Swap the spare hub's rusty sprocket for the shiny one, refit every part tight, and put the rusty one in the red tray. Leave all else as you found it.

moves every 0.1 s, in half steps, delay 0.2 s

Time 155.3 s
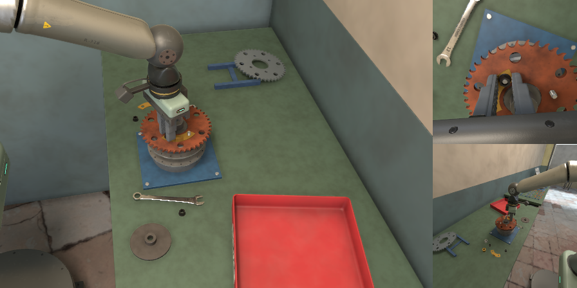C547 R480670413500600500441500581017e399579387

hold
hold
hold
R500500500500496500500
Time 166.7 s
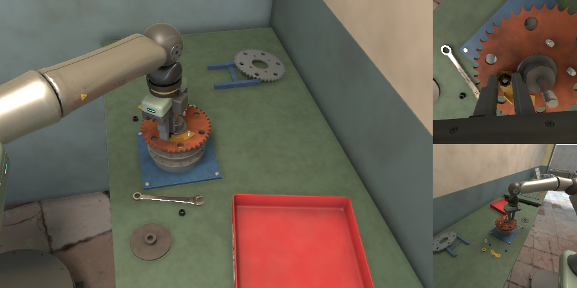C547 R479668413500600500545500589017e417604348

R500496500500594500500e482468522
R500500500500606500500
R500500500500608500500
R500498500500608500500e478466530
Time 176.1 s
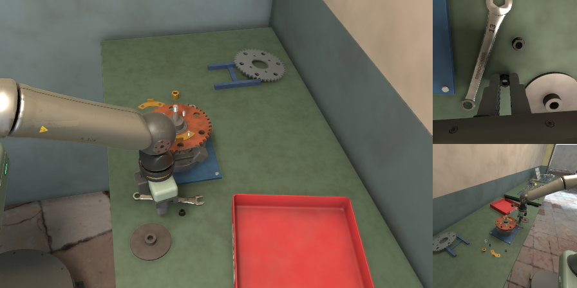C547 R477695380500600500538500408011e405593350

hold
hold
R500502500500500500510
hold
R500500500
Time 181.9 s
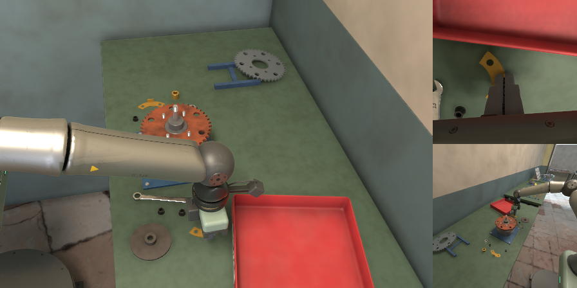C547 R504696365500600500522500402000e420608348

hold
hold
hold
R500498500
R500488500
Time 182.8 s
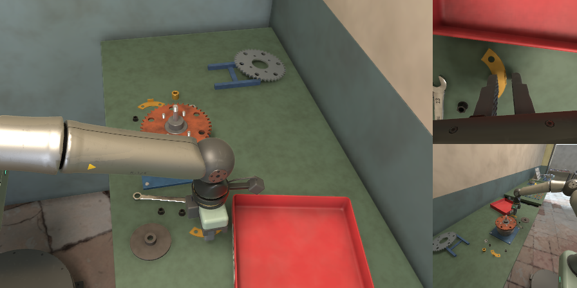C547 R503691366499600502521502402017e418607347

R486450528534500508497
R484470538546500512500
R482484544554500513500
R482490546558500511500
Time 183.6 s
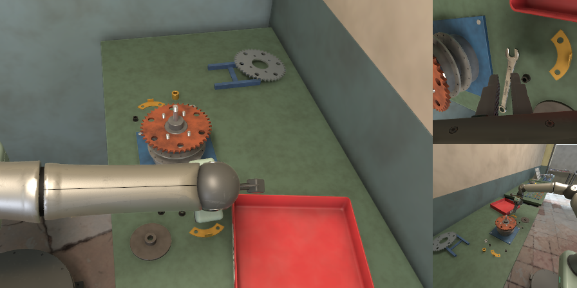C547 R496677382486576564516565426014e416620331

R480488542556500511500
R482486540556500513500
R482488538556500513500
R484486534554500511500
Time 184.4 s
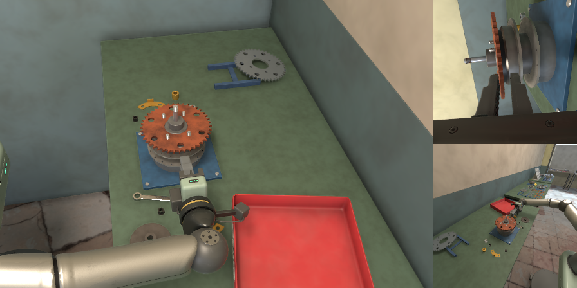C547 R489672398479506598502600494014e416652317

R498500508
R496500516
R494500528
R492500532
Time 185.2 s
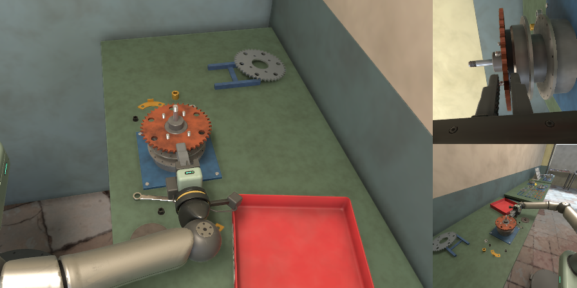C547 R487672407479500598500600500014e416654318

R498500502
hold
hold
R502498500498500500500
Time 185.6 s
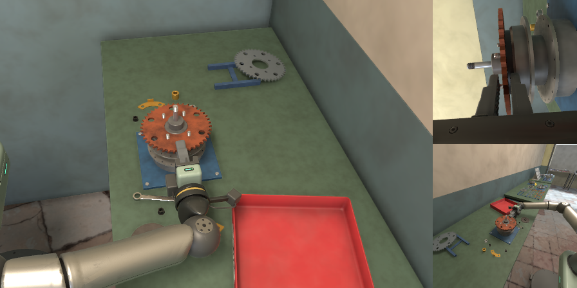C547 R487672408479500598500600500014e416654318

R500494502494500498500
R500488502490500496500
R500482502486500496500
R500472502484500496500
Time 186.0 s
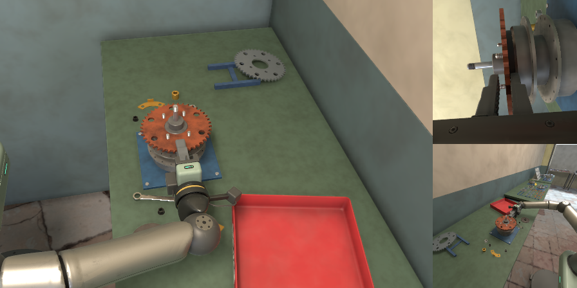C547 R487671408479505598501600495014e416651318

R498468502486500496500
R498476502490500498500
R500488502492500500500
R500494500
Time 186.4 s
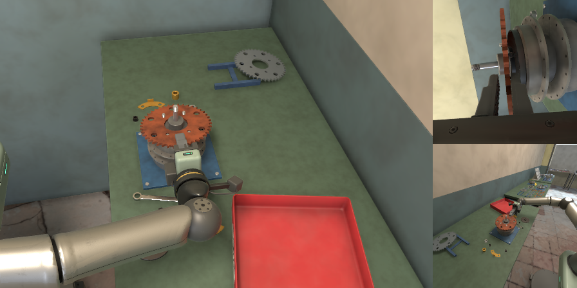C547 R487666409479516597504599485014e416642319

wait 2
R500498502
R498498508
R496500516
R494502522502500500500
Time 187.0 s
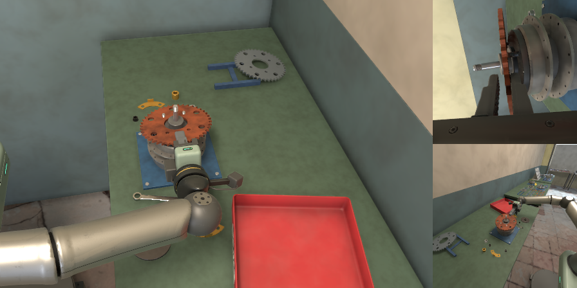C547 R487666409479518596504598483014e416641320

R494504528
R494504528
R494504520
R496502514
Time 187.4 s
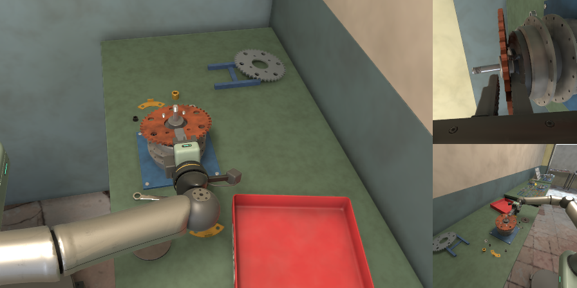C547 R486667413479517596504599483014e417641321

R496500508502500502500
R498500504502500500486
R498502502
R500502502
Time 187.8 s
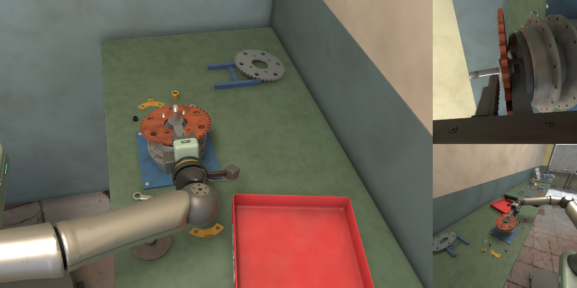C547 R485667415479517596504599484013e417641321

hold
hold
hold
hold
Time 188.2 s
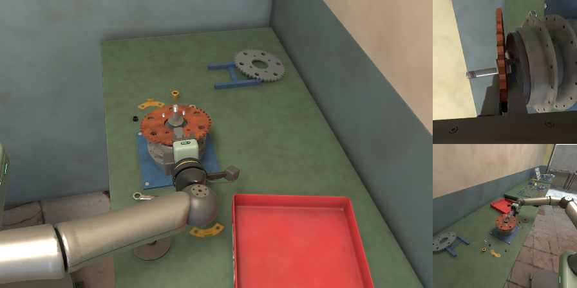C547 R485668415479517596504599484006e417642321

R500500502504500502500
R500500500510502502500
R500498500518502504500e500542488
R500496500522500504500
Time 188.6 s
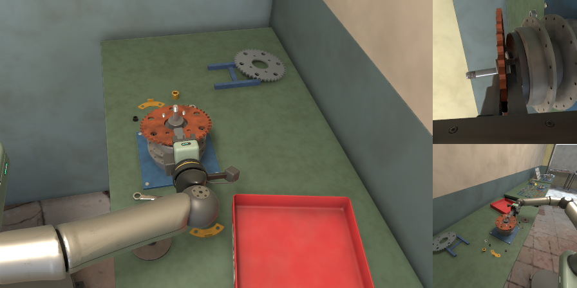C547 R485669415479514597503599486006e417643320

R500494500528500506500
R500492500534500506500
R500490500536500508500
R500488500534500508500
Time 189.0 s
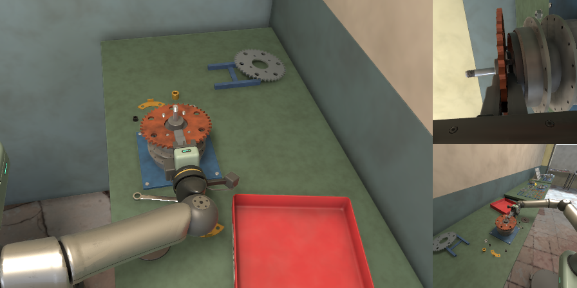C547 R485670415479505598502600495006e417650319

R500482500
R498474502
R498468502518500506500
R498462502514500508500
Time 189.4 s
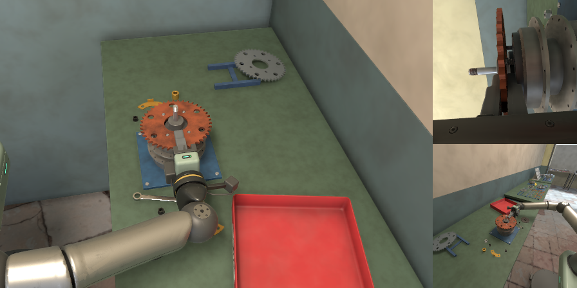C547 R485669415479498598501600502006e417654318

hold
R498466500
hold
hold
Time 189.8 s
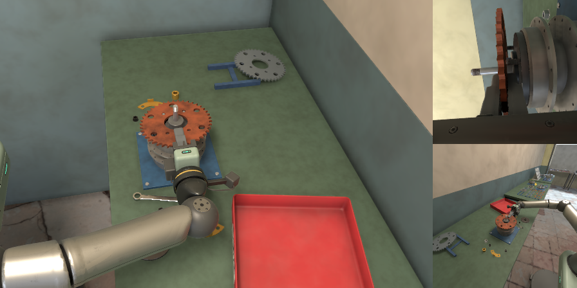C547 R485668415479504598503600497007e417650319

R498472500524502520500
R500472500522502528500
R500474500522502524500
R500476500524502508500
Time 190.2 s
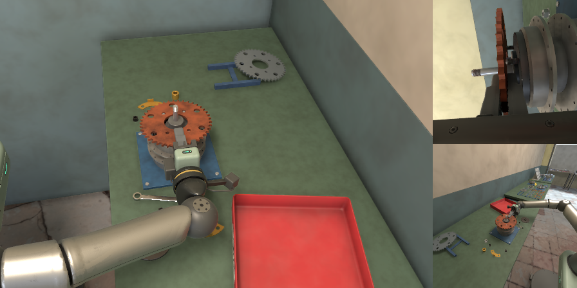C547 R485668415479503598493600496006e417649319

R498476500528502492500
R498476500530502480500
R498476500530500476500
R498476500528500478500
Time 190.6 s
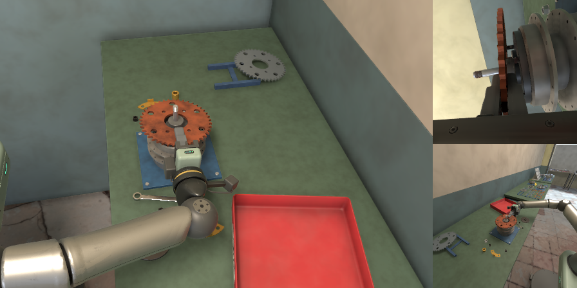C547 R485668415479501598497600498006e417650319

R498480500524500488500e504552496
R500504500508500500500
R500498502502500510500
R500496500498500518500
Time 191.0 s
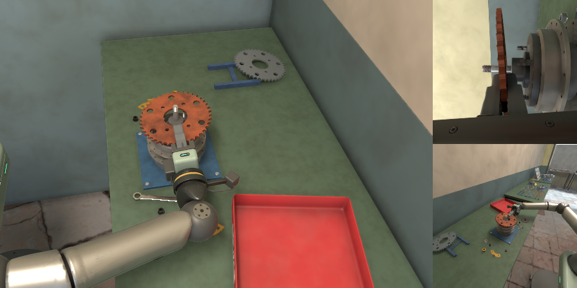C547 R485665415478492597507599509006e417657318

R500496500498500514500
hold
hold
R500496498502500500500
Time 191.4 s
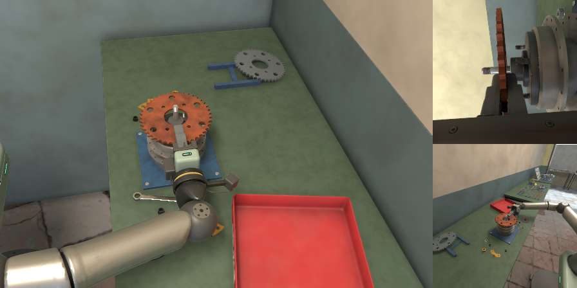C547 R485665415479493598499600507006e417655318

R500498496498500500500
R500498494494500498500
R500500492492500498500
R500504494
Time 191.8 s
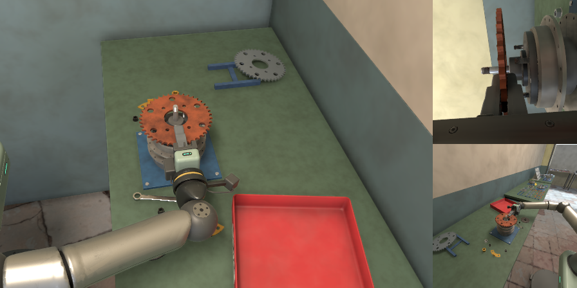C547 R486665414479497598500600503006e417653318

R502506496502500500500
R500508498
R500506500
hold
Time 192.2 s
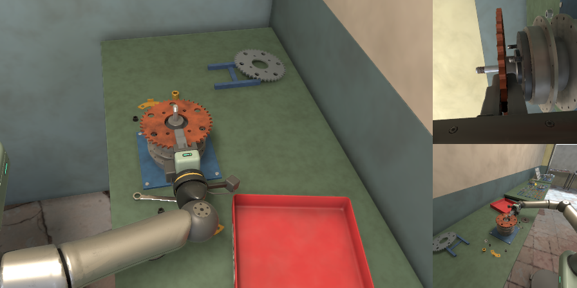C547 R486667413479501598500600499006e417652318

R500498500
hold
hold
R498500500500500500510
R498500500500500500506
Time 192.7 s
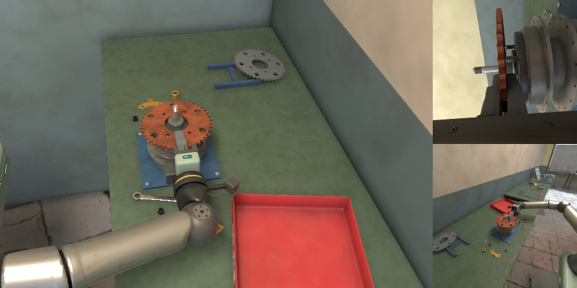C547 R486668413479500598500600500006e417652318

hold
hold
R502500496
R504500488
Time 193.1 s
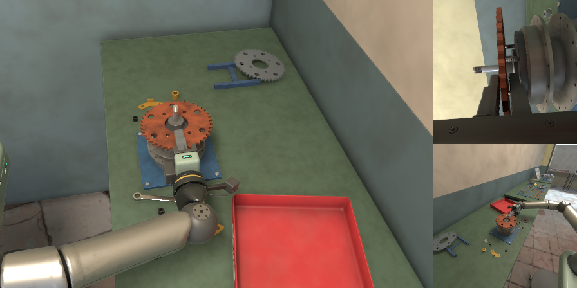C547 R486668413479500598500600500012e417652318

R506500476
R508500462
R510500454
R511500450
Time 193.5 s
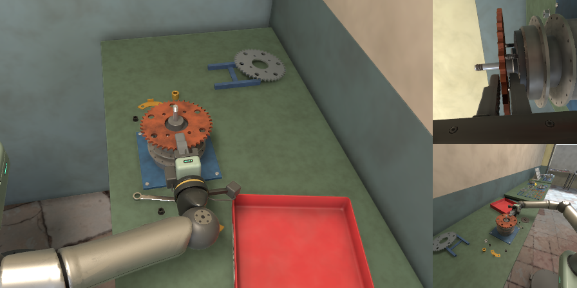C547 R487668408479500598500600500012e416652317

R510500458
R506500470
R502494484
R502484494
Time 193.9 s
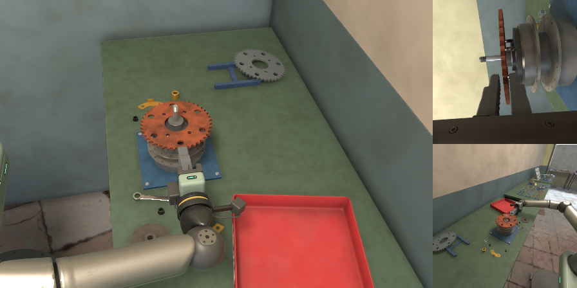C547 R489668399479500598500600500012e415653317

R500466500
R500448502498500500500
R500444502492500498500e496464504
R498456506484500496500
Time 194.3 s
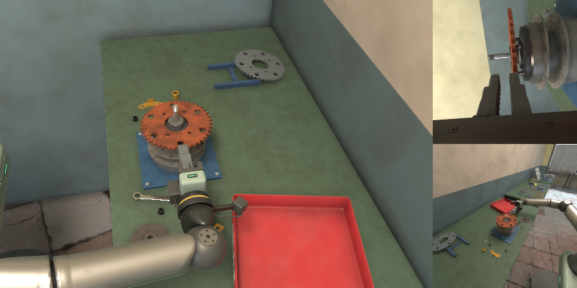C547 R489661398479501598500600499012e415648317

R498476510474500494500
R496494516462500492500
R496508518452500490500
R496514516448500489500
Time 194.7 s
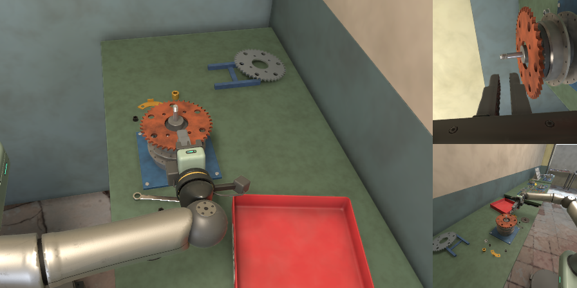C547 R488655400480521596504598480012e413635320

R496514516446500489500
R498512514444500487500
R498510512444500487540
R498510512444500489540e491422564
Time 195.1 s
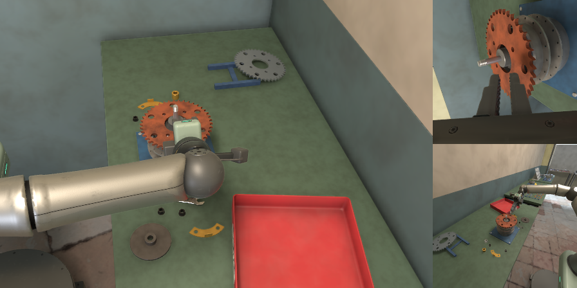C547 R488658404483559579512581443012e411615330

R498510510444500489535
R498508510444500489500
R498506510444500489500
R498504508444500489500
